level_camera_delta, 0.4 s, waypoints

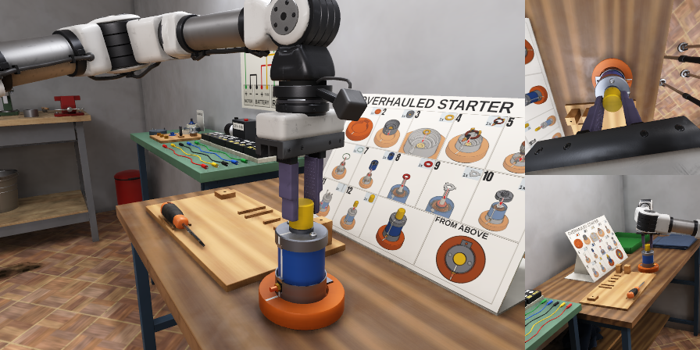R 47 157 440, 0 100 -1, -75 -1 -66, 30. Camera 298, 0 25 97, 100 2 0

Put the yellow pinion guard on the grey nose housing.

R500500500500500500514
